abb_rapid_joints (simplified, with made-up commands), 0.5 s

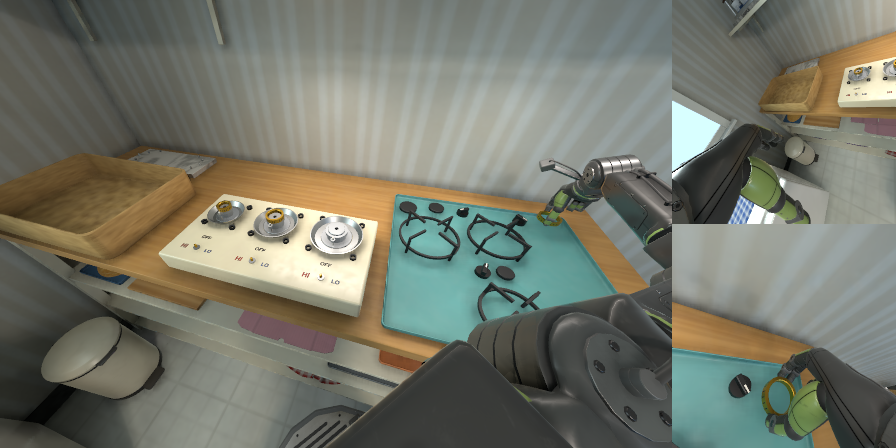R joints 108 109 -102 61 64 -59 32, 187 -853 924, 0 0 -100, 27 -96 0, 51, tips 15 11 124, 24 76 125, 6 78 125, -9 41 57, -21 41 52. L joints 27 122 18 102 122 -89 19, 302 386 1290, 0 0 -100, -100 0 0, 96, tips 15 12 123, 21 -106 124, 4 -106 125, -13 -107 122, -28 -104 102. Torso joints 387. Base. Head -32 43. Camera 90 -46 1362, 62 -38 -68, -52 -85 0
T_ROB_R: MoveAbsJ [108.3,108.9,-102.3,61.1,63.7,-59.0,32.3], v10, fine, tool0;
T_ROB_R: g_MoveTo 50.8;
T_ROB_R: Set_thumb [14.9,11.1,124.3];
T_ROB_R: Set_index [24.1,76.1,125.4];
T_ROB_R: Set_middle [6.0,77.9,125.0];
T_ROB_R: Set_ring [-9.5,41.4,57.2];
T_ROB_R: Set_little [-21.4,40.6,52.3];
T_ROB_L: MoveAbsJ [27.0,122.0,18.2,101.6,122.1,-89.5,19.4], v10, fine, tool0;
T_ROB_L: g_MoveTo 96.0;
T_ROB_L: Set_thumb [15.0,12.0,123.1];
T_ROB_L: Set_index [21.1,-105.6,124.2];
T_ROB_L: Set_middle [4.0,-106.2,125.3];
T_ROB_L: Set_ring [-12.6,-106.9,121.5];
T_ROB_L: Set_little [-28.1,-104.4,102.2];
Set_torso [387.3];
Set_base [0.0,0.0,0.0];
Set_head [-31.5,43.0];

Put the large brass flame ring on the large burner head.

T_ROB_R: MoveAbsJ [108.1,116.2,-90.2,90.0,66.1,-72.7,25.9], v300, fine, tool0;
T_ROB_R: g_MoveTo 36.2;
T_ROB_R: Set_thumb [15.9,30.0,122.1];
T_ROB_R: Set_index [22.8,66.1,123.4];
T_ROB_R: Set_middle [6.0,68.8,123.1];
T_ROB_R: Set_ring [-10.5,42.2,56.5];
T_ROB_R: Set_little [-21.6,42.3,50.7];
T_ROB_L: MoveAbsJ [27.1,122.0,18.2,101.8,122.1,-89.4,19.6], v10, fine, tool0;
